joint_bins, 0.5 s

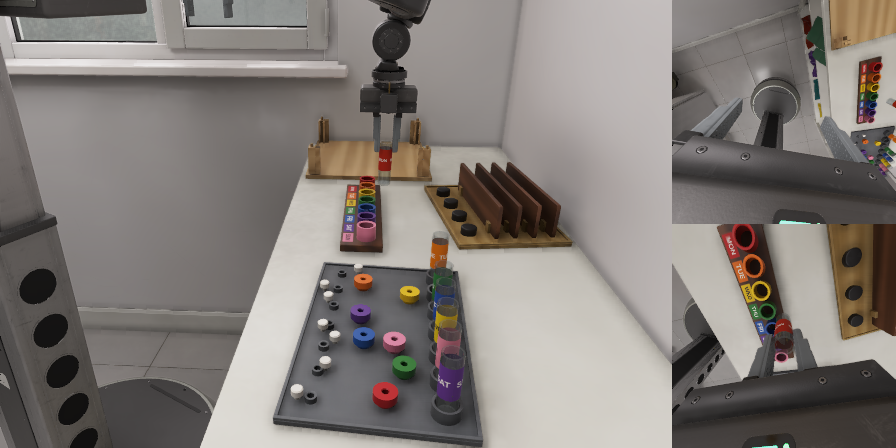R joints 52 59 -64 92 -83 -18 89, 453 -461 171, -1 0 -100, 47 -88 0, 26. L joints 133 -8 -133 106 -33 29 -158, 457 10 418, 0 0 -100, 0 -100 0, 110. Torso joints 908. Camera -478 -911 473, 77 47 -42, 52 -85 0

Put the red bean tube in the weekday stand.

186 73 44 73 160 154 141 0 129 128 128 128 128 128 128 255 127
